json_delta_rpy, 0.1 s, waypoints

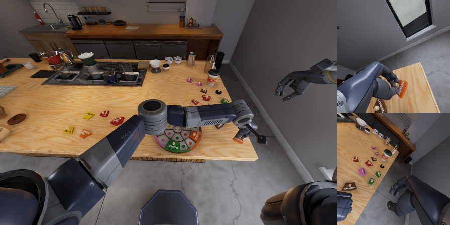R 484 -464 1221, 0 0 -100, 100 0 0, 20, tips 15 29 124, 24 64 125, 6 64 125, -10 40 66, -21 39 60. L 404 -351 1022, 0 0 -100, -34 94 0, 6, tips 15 -36 125, 24 -57 126, 6 -56 126, -10 -41 65, -21 -39 58. Base. Camera 111 -1 1531, 65 2 -76, 3 -100 0

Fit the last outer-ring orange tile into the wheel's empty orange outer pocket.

{"right": {"position": {"x": 0.2, "y": -0.1, "z": -0.1}, "rotation": {"roll": -0.1, "pitch": 0.0, "yaw": 0.0}, "thumb": {"thumb_x": 0.1, "thumb_y": -0.1, "thumb_z": 0.0}, "index": {"index_x": 0.0, "index_y": -0.1, "index_z": -0.3}, "middle": {"middle_x": 0.0, "middle_y": 0.1, "middle_z": 0.0}, "ring": {"ring_x": -0.1, "ring_y": 0.8, "ring_z": -0.3}, "little": {"little_x": 0.2, "little_y": 0.0, "little_z": 0.1}}, "left": {"position": {"x": 0.8, "y": -0.9, "z": 1.9}, "grip": 0.00, "thumb": {"thumb_x": 0.3, "thumb_y": -2.7, "thumb_z": -0.7}, "index": {"index_x": 0.2, "index_y": 1.8, "index_z": 0.0}, "middle": {"middle_x": 0.0, "middle_y": 1.0, "middle_z": -0.5}, "ring": {"ring_x": -0.2, "ring_y": 0.7, "ring_z": 0.8}, "little": {"little_x": 0.2, "little_y": 0.0, "little_z": -0.1}}, "base": {"forward": -0.7, "left": -0.4, "turn_left": 0.0}}
